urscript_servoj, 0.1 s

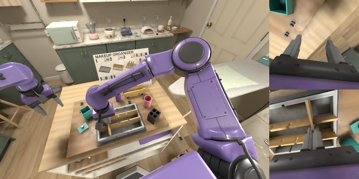R joints 127 10 57 105 -36 -72 100, 410 13 88, -1 0 -100, 8 100 0, 4. L joints 137 38 39 92 -28 -89 82, 538 252 167, 0 0 -100, -38 92 0, 66. Torso joints 699. Base. Camera 125 -30 586, 65 -26 -71, -37 -93 0
servoj([2.2154, 0.1704, 0.9987, 1.8310, -0.6311, -1.2523, 1.7386]) # right
rq_move(245) # right
servoj([2.3961, 0.6614, 0.6888, 1.6084, -0.4818, -1.5577, 1.4254]) # left
rq_move(75) # left
set_torso([0.699])
set_base([0.000, 0.000, 0.0000])

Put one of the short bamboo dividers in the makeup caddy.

servoj([2.2052, 0.1664, 0.9850, 1.8380, -0.6549, -1.2252, 1.7375]) # right
rq_move(255) # right
servoj([2.3967, 0.6615, 0.6887, 1.6095, -0.4820, -1.5577, 1.4261]) # left
set_base([0.000, 0.000, 0.0004])
